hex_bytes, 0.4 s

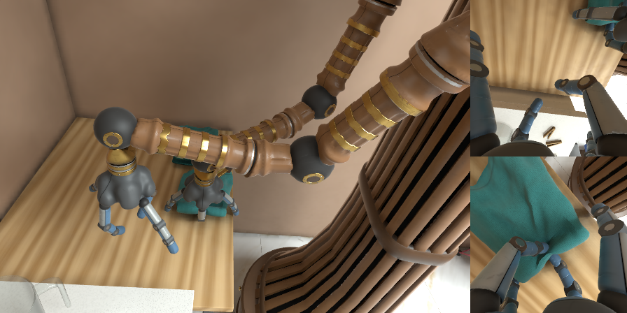R -18 808 683, 0 98 18, 2 18 -98, 4, tips 0 -14 174, 115 0 177, 0 10 172, -116 0 177. L -189 639 489, 0 100 0, 58 0 82, 43, tips 0 31 179, 146 0 157, 0 -31 178, -146 0 157. Camera 827, 7 63 77, 99 -12 0

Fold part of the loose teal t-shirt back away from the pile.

8027C570D7BC803800FFF8008008008008008008008008008008008007FE7FD800800800800C81800800800800800800800800800800800800
